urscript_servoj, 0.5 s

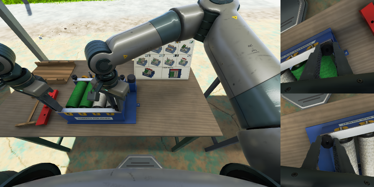R joints 104 0 -95 118 -80 80 138, 375 109 147, 0 0 -100, 38 93 0, 27. L joints 98 82 -90 139 97 -95 -140, 372 394 147, 0 0 -100, 31 95 0, 27. Torso joints 677. Base. Head 0 52. Camera 130 3 566, 61 0 -79, 0 -100 0
servoj([1.8089, -0.0006, -1.6524, 2.0510, -1.4015, 1.3900, 2.4167]) # right
rq_move(201) # right
servoj([1.7160, 1.4235, -1.5702, 2.4342, 1.6917, -1.6503, -2.4444]) # left
rq_move(201) # left
set_torso([0.677])
set_base([0.000, 0.000, 0.0000])
set_head([0.0011, 0.9089])

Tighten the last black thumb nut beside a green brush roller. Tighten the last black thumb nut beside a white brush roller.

servoj([1.8295, -0.0017, -1.6742, 2.0552, -1.3909, 1.3619, 2.7762]) # right
rq_move(255) # right
servoj([1.7502, 1.4236, -1.6105, 2.4334, 1.6907, -1.6425, -2.8071]) # left
rq_move(255) # left
set_base([0.000, 0.000, -0.0001])
set_head([0.0033, 0.9095])
